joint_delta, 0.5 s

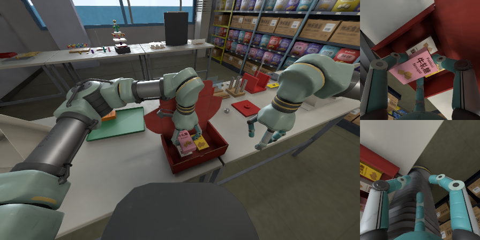R joints 115 61 -101 125 -111 113 -2, 382 -292 155, -1 0 -100, -89 -46 1, 44, tips 0 -30 146, 26 15 147, -25 15 147. L joints 93 11 -82 104 -130 122 72, 431 -17 113, 4 2 -100, 93 37 4, 58, tips 0 36 146, 33 -18 146, -33 -19 146. Torso joints 247. Base. Head 0 43. Camera 109 -2 508, 73 0 -68, 0 -100 0

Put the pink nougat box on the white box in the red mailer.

R493501499504496493505501t500500500i500500500m500500500 L429502480509439477512485t500491498i486506496m513507496 T505 B500500500
